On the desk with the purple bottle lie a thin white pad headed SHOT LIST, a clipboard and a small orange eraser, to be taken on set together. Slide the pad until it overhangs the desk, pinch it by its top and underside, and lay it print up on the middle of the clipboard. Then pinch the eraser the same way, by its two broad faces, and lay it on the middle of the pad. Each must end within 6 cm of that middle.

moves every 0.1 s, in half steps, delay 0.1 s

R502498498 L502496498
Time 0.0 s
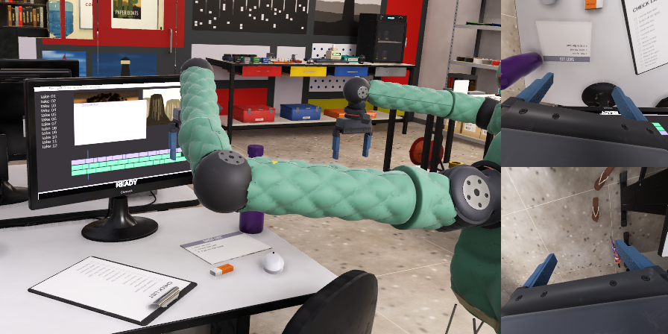C514 R590610726500600500412500453110e712571755 L470595635500600500412500453110e498575517

R502494498 L504494498
R504488500e490498499 L504488500e497484508
R504480500e492488499 L502478500e497474508
R502472498e490480499 L502470498e497464508
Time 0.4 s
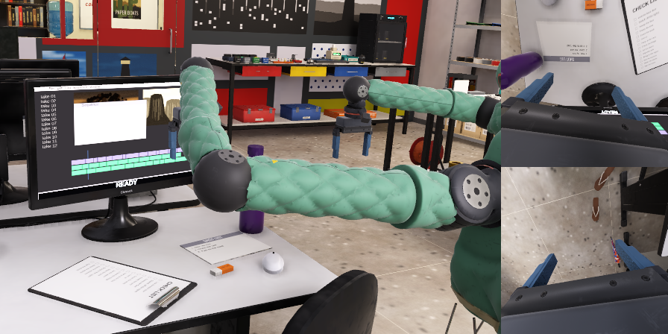C514 R590608726500600500412500453110e712569755 L470593635500600500412500453110e498573517

R502466498e490474499 L504464498e497460508
R502458498e490466499 L504456498e497454508
R504452500e490462499 L504450500e497448510
R504444500e490458499 L502444500e497442510
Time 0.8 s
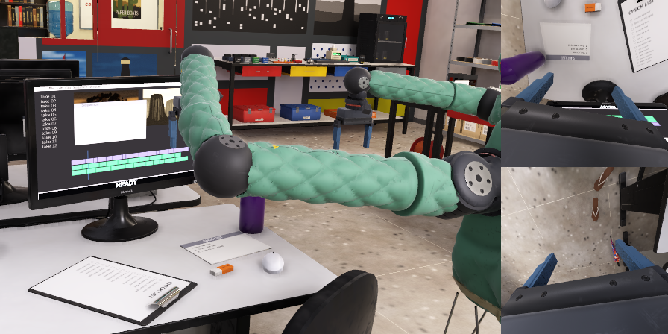C514 R590599726500600500412500453110e712560755 L470584635500600500412500453110e498565517

R502444498e488458499 L502444498e499444510
R502448498e488460499 L504448498e499446508
R502458498e490466499 L504458498e497452508
R502458500e490466499 L502458500e497452508
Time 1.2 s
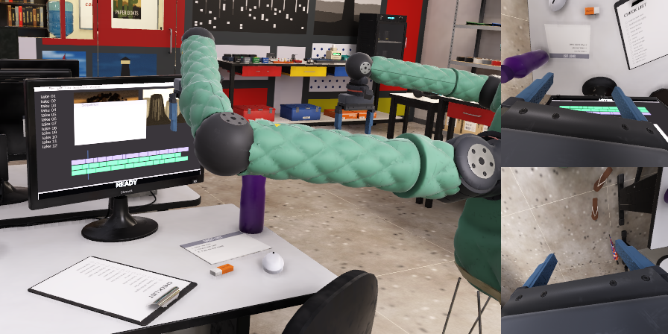C514 R590589726500600500412500453110e712550755 L471574635500600500412500453110e498555517

R502456498e490464499 L502454500e497450510
R504454498e490464499 L504452498e497450508
R504452498e490462499 L504450498e497448508
R504454498e488462499 L504454498e497448508
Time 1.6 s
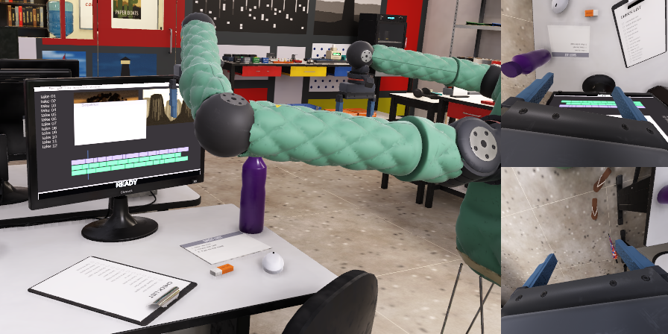C514 R590579726500600500412500453110e712541755 L470564635500600500412500453110e498546517

R502456498e488464499 L504456498e497448508
R502452500e488460499 L502452498e497444508
R502454500e488460499 L502450498e497446510
R504452500e488460499 L504450498e497446510
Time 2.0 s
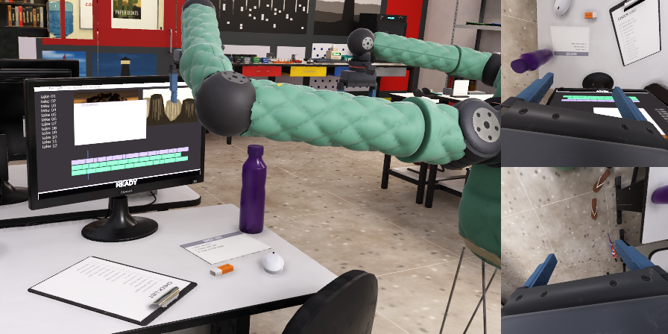C514 R589570726500600500412500453110e712531755 L470555635500600500412500453110e498536517

R504452498e488462499 L504452498e497446510
R504452498e488460499 L504450500e497444510
R502452498e488460499 L504452500e497444510
R502452498e488462499 L504452498e497446510
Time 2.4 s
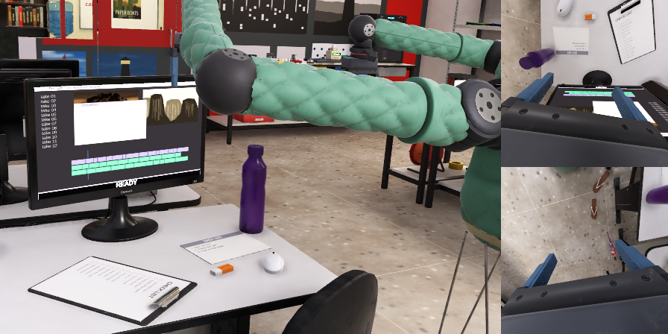C514 R589560726500600500412500453110e712521755 L470545635500600500412500453110e498526517

R502454498e488462499 L504452498e497446510
R504452498e488460499 L504450498e497444510
R504450500e488460499 L504450498e497444510
R504452500e488462499 L504452498e497444510
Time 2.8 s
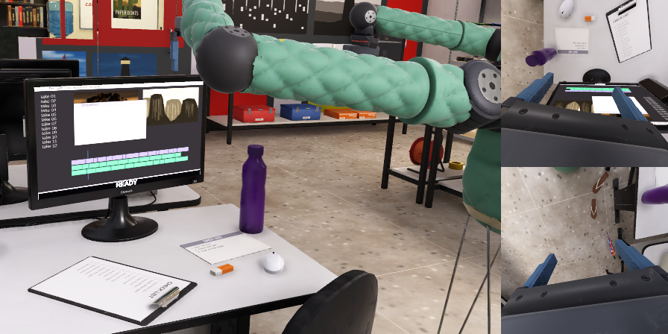C514 R589550726500600500412500453110e712511755 L470535635500600500412500453110e498516517

R504452498e488460499 L504450498e497444510
R502452498e488460499 L502450498e497444510
R502454498e486462499 L502454498e497444510
R504462498e488466499 L504460498e497448510
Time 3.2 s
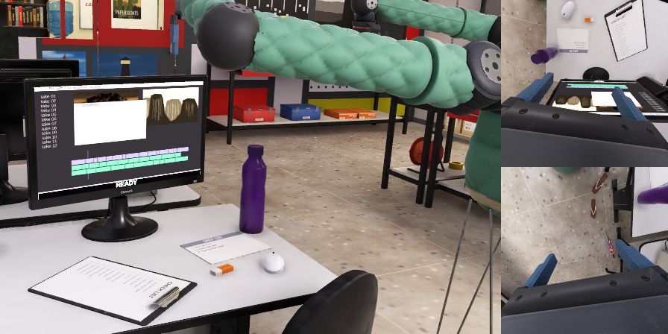C514 R589541726500600500412500453110e712502755 L470526635500600500412500453110e498507516

R504466500e488468499 L504464500e497450510
R504474500e488478499 L504474500e497462510
R504484498 L504482498e497474512
hold
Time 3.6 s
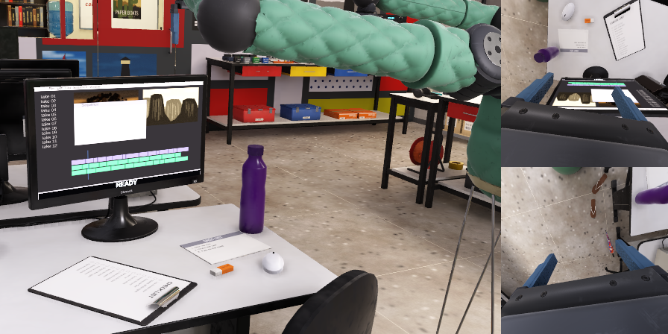C514 R590536726500600500412500453110e712496755 L470520635500600500412500453110e498501516

R502494500
hold
hold
hold
L506512496500496500500
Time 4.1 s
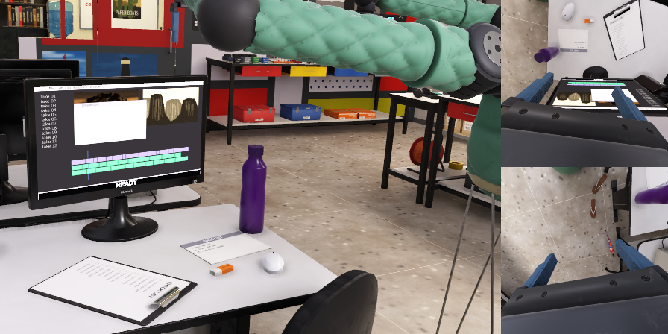C514 R589535726500600500412500453110e712496755 L470520635500600500412500453110e498501516

R504496498 L506534494500490500500
L507564492500476500500
L507588488500462500500
L509600487500456500500
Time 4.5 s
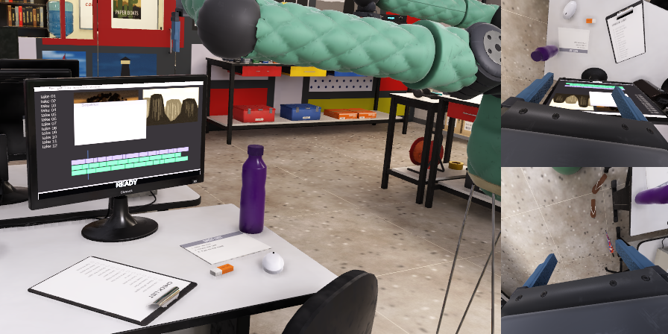C514 R590535726500600500412500453110e712496755 L471531634500600500419500441110e499508513

L509600487500454500500
L511602489500452500500
L511602489502452502500
L509598489502454502500
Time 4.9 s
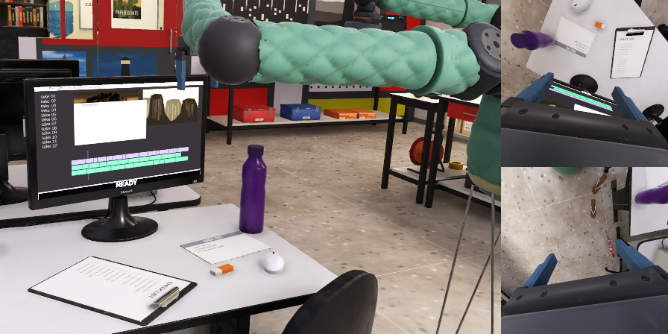C514 R589535726500600500412500453110e712496755 L472555631500600500445500417110e500517508

L509598487500456500500
L509602487500454500500
L509602489500454500500
L509602489502454500500
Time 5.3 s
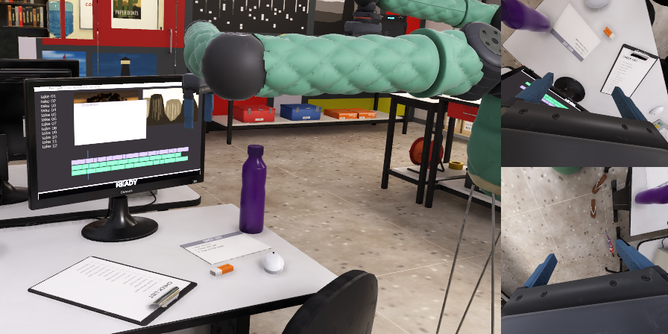C514 R589535726500600500412500453110e712496755 L473577629500600500477500403110e502522505

L509602487502454500500
L509602487500454500500
L509602489500452500500
L509602489502452500500
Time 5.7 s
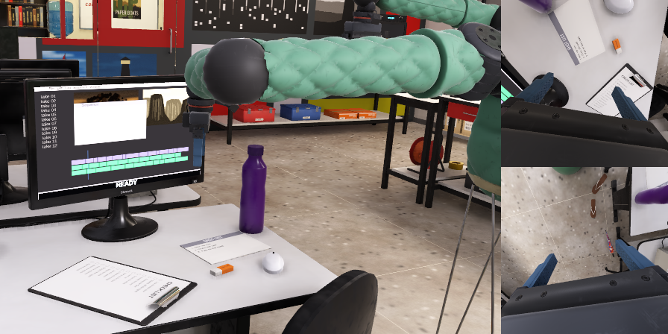C514 R589535726500600500412500453110e712496755 L475601627500600499512499401110e502522505

L507598488502454502500
L509600487500456502500
L509600489500456500500e476476548
L509594489502460500500e472476558
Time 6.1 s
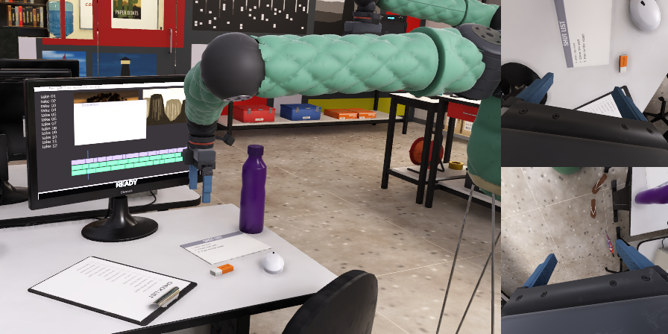C514 R589535726500600500412500453110e712496755 L476624624500600500545500411110e500520510

L507586492502468500500
L505574492500478500500
L504566494500486500500e480498559
Re486510499 L504560496e482508551
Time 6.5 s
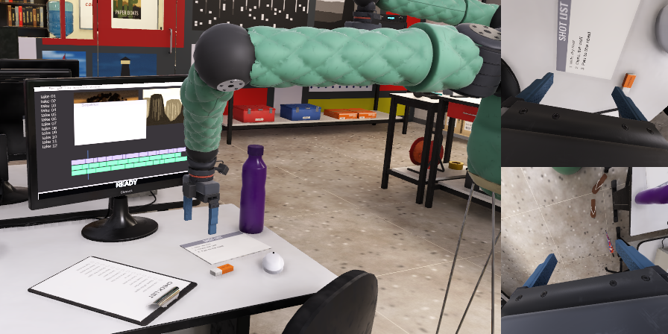C514 R589535726500600500412500453110e712496755 L477643623500600500563500423110e496518519

L504550498e487510545
L504540498e487508545
L502524500e489508535
L502506500
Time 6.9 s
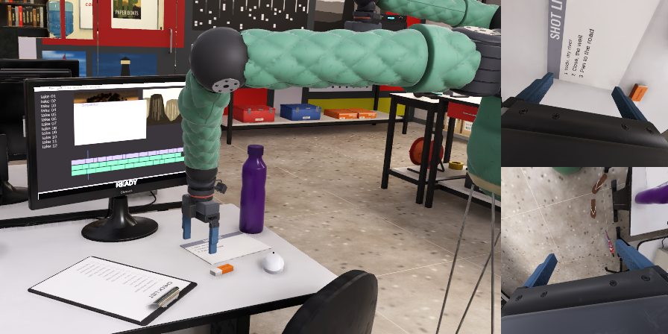C514 R589535726500600500412500453110e712496755 L477654622500600500564500424110e494520524

hold
hold
L502496498500498502500
hold
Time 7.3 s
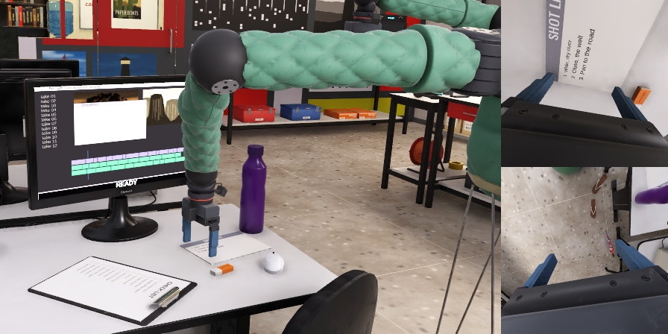C514 R589535726500600500412500453110e712496755 L477654623500600500565500424110e494520524

L502498500500500500500
L502502500
L502506500
L504506500e494508522
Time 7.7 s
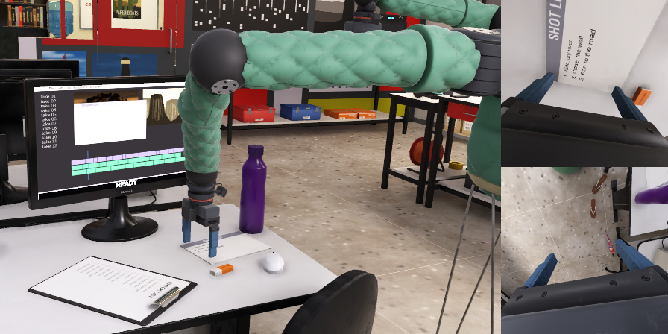C514 R589535726500600500412500453110e712496755 L477655623500600500565500424110e494521525

L504506498e495510520
L502506498e497512516
L502506500
L504508498
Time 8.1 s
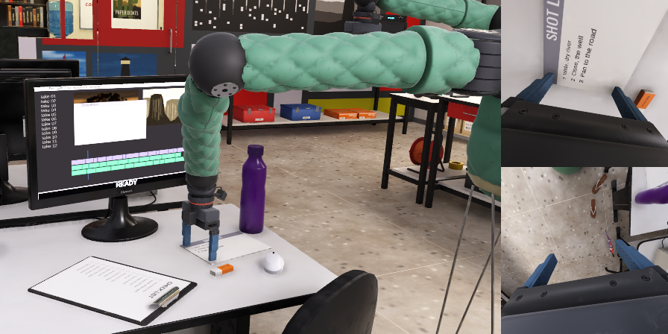C514 R589535726500600500412500453110e712496755 L477657623500600500565500424110e494522525

L502496500
hold
hold
L504496498
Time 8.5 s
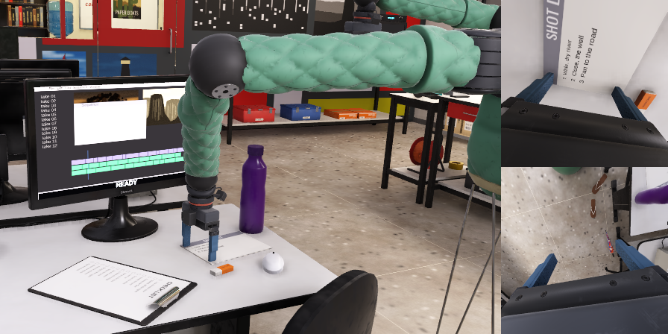C514 R589535726500600500412500453110e712496755 L477658623500600500565500424110e494523525

hold
hold
R504496498 L504500498
L502504498
L499504492500502500500e497508512
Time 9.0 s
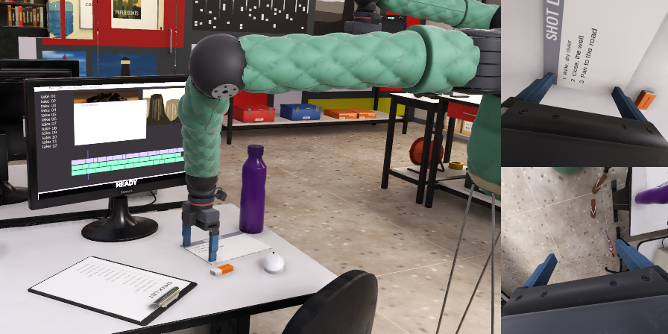C514 R590535726500600500412500453110e712496755 L477658623500600500565500424110e494523525

L497504486500506500500e500512504
L497504480500514500500e502512496
L501504480500520500500e502512496
L514504501500524500500e495510518
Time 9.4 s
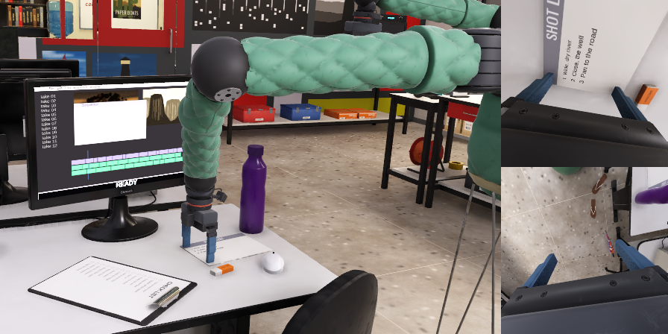C514 R589535726500600500412500453110e712496755 L476658620500600500558500418110e495524521

L528504526500524500500
L537504541500522502500
R504498502 L541504541500518500500
L543504537500512500500
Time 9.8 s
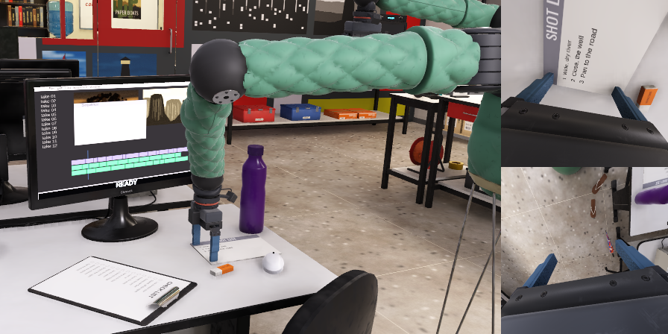C514 R589535726500600500412500453110e712496755 L482658627500600500544500410110e494525527

R504496498 L546504531500510500500
L550504530500508500500
L552504526500506500500
L555504522e491508539
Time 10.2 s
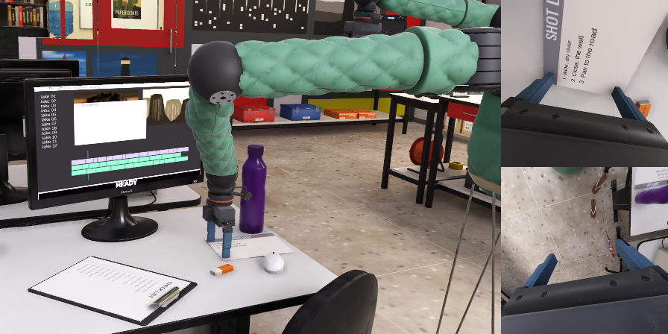C514 R589535726500600500412500453110e712496755 L492658633499600500539500408110e493527532

L555504518500498498500e491506539
L553504514500492498500e491502535
L550504508500488500500
L540504503500488500500
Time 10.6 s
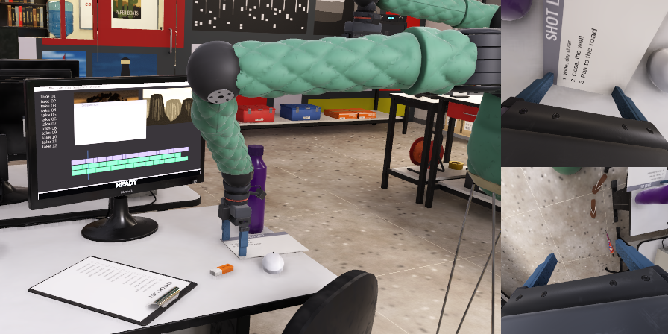C514 R589535726500600500412500453110e712496755 L502658636500600500544500410110e492527535

L526504502500492500500
L516504499
hold
hold
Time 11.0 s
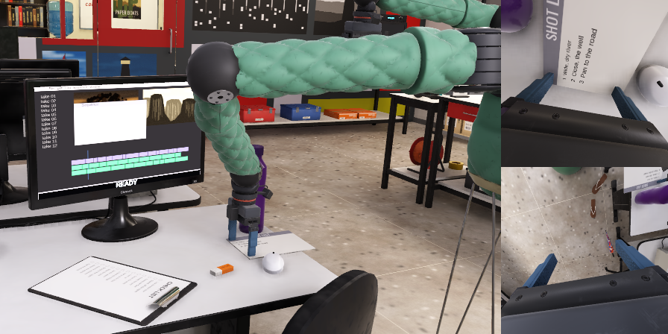C514 R589535726500600500412500453110e712496755 L505658637500600500547500412110e491527536

hold
L507488492
L513470489500500500495
R504496498 L527452488494510504500
L545446489487522509489
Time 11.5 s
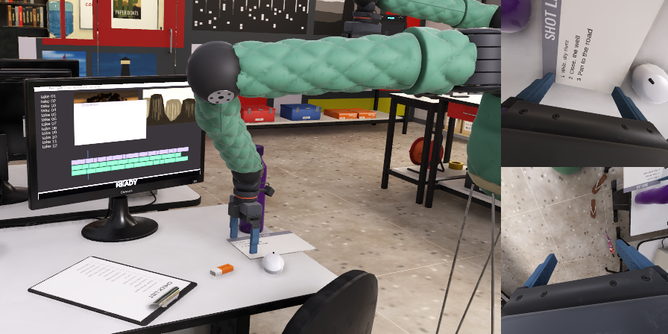C514 R589535726500600500412500453110e712496755 L508652635499600498544499410105e492526533

L554462498481530513500
L560482506477536516493
L559492512475538516500e482508601
L557494512475538516493e484504605
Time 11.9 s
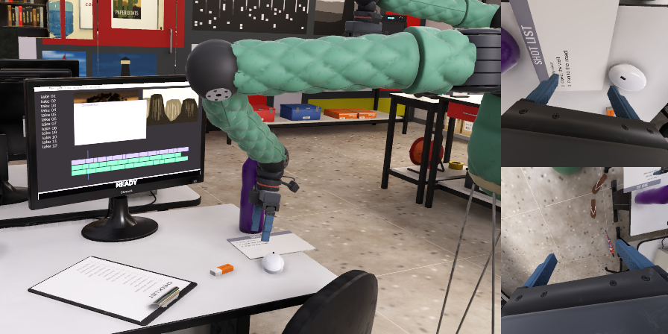C514 R590535726500600500412500453110e712496755 L520648636485598484521487403092e490526545

L557490514477538516500e490508610
L557490514477538514494e496520608
L557490518475538514500
L557490520475538516493
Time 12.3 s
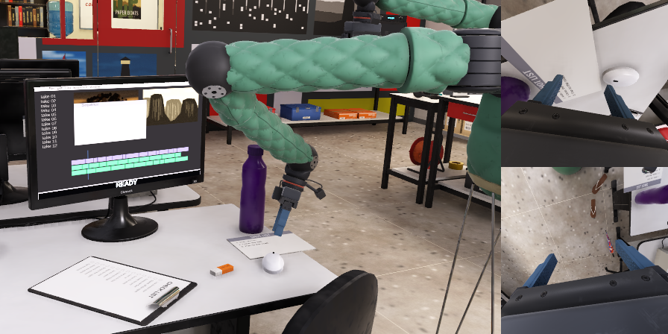C514 R589535726500600500412500453110e712496755 L532646639469591474495471404079e488529566

L554490524477538516500
L552492528477536516493
L552490532477536516500e524510636
L550488532475538516494
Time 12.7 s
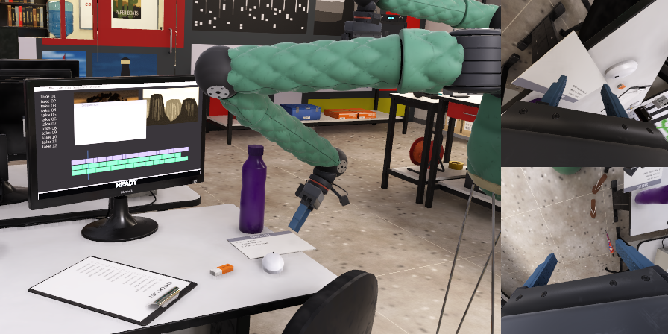C514 R589535726500600500412500453110e712496755 L543645645450581470474453416065e491531592

L549488536475538516500
L548494534477538516495
L542500533477538516500
L534510533475538516500e550514612
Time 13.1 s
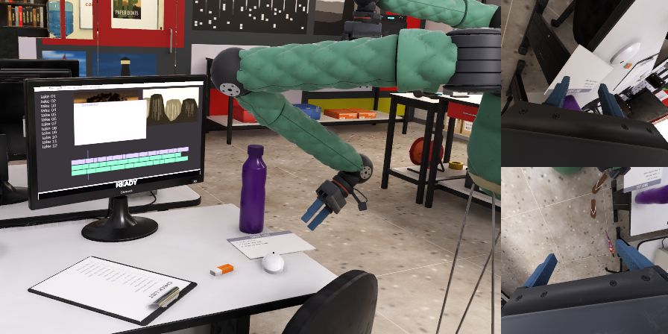C514 R590535726500600500412500453110e711495755 L552644653432569474459435436054e500534617

L520524530475538516500e552514604
L506536525477536514500e550518586
L495550520479536514500e547526572
L487556515481534515497e544528561
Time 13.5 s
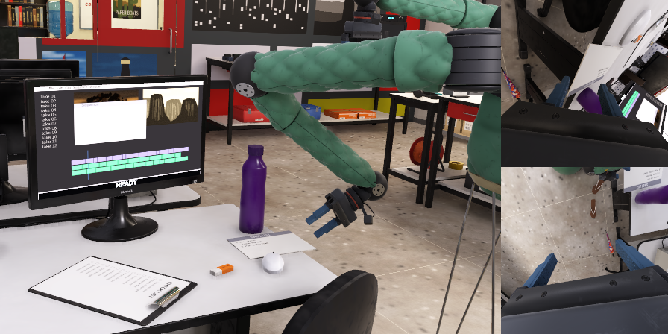C514 R590535726500600500412500453110e711495755 L554652659419556483453421462054e510538636

L489546509483526511500
L494528506490516505500
L498510502496508502500
hold
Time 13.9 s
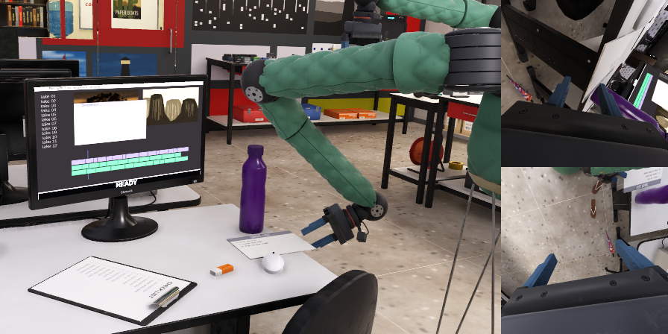C514 R589535726500600500412500453110e711495755 L552660661414550490453415476051e515541643

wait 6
L504496498
hold
hold
L502496498
